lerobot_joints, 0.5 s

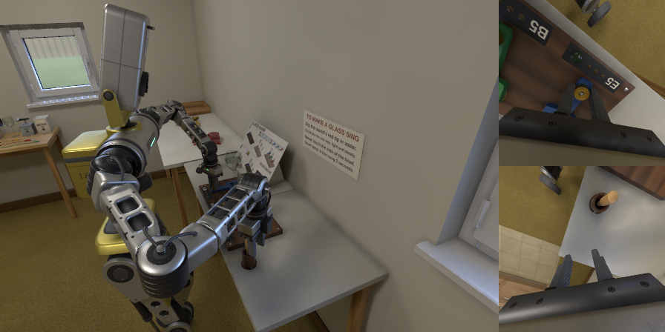R joints 65 60 -69 113 79 -94 91, 400 -260 182, 0 0 -100, 65 76 0, 37. L joints 66 80 -105 126 -119 62 -90, 275 322 51, 0 0 -100, -60 80 0, 27. Torso joints 462. Base. Camera 324 -833 746, 10 88 -46, 99 -14 -5
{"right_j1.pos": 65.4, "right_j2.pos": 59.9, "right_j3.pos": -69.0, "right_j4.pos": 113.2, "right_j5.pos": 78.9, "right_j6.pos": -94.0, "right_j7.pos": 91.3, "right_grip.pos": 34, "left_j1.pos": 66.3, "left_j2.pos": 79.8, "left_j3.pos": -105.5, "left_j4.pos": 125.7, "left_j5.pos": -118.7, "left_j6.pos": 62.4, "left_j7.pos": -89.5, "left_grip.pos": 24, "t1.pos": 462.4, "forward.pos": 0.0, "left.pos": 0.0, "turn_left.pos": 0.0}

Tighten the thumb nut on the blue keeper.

{"right_j1.pos": 65.4, "right_j2.pos": 59.9, "right_j3.pos": -69.1, "right_j4.pos": 113.1, "right_j5.pos": 78.9, "right_j6.pos": -93.9, "right_j7.pos": 91.2, "right_grip.pos": 34, "left_j1.pos": 70.8, "left_j2.pos": 79.6, "left_j3.pos": -110.3, "left_j4.pos": 125.5, "left_j5.pos": -118.3, "left_j6.pos": 61.1, "left_j7.pos": -125.0, "left_grip.pos": 13, "t1.pos": 463.0, "forward.pos": 0.0, "left.pos": -0.1, "turn_left.pos": 0.0}
